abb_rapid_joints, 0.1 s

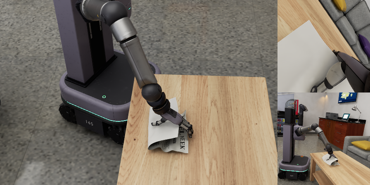R joints 124 29 -10 83 39 -21 -88, 535 -342 442, -13 -10 -99, 92 36 -16, 81, tips 13 -31 89, 17 110 90, 3 111 91, -10 111 88. Torso joints 366. Camera 1108 -1379 1699, -42 61 -67, 85 53 -5
MoveAbsJ [123.5,28.7,-9.6,82.8,39.2,-21.3,-87.8], vmax, fine, tool0;
g_MoveTo 80.6;
Set_thumb [13.0,-31.1,89.3];
Set_index [17.5,110.2,89.9];
Set_middle [3.3,110.9,90.8];
Set_ring [-10.4,110.8,87.9];
Set_torso [366.1];

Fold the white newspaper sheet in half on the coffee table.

MoveAbsJ [124.3,32.5,-7.0,84.3,39.2,-18.4,-91.4], vmax, fine, tool0;
Set_thumb [12.3,-30.7,89.8];
Set_index [17.7,109.6,90.2];
Set_middle [3.3,110.2,90.6];
Set_ring [-10.5,110.6,88.0];
